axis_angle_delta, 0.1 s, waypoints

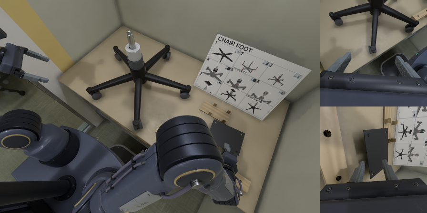R 463 -457 87, 75 7 -66, 65 7 75, 43. L 275 336 285, 49 -37 -79, -60 -80 0, 110. Base. Camera 221 -301 743, 36 27 -89, 57 -82 -2

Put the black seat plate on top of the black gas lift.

right position: 3.0 0.3 -3.4; rotation: -0.77 0.00 -0.64 0.1; gripper: 4.4
left position: 0.1 0.1 0.0; rotation: 0.12 0.33 0.94 0.8
base: 0.0 0.1 0.0
